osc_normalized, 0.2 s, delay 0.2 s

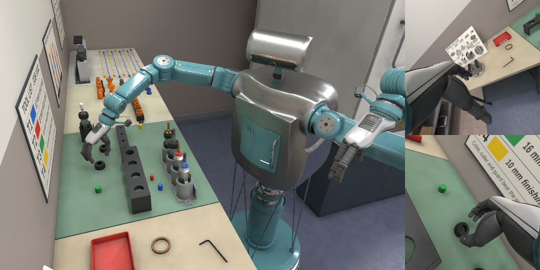R 673 -362 905, 0 0 -100, 100 5 0, 49, tips 15 15 124, 24 79 126, 6 79 125. L 339 411 1181, 0 0 -100, -100 0 0, 96, tips 15 12 123, 21 -106 124, 4 -106 125. Base. Camera 980 618 1604, -56 -65 -52, -77 63 4

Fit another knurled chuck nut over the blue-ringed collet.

[-0.002, 0.000, -0.003, -0.001, 0.006, 0.004, -0.02, 0.000, 0.000, 0.000, 0.000, 0.000, 0.000, 0.000, 0.000, 0.000, 0.000, 0.000, 0.000, 0.000, 0.000, 0.000, -1.00, 0.000, 0.000, 0.000, 0.000, 0.000, 0.000, 0.000, 0.000, 0.000, 0.000, 0.000, 0.000]
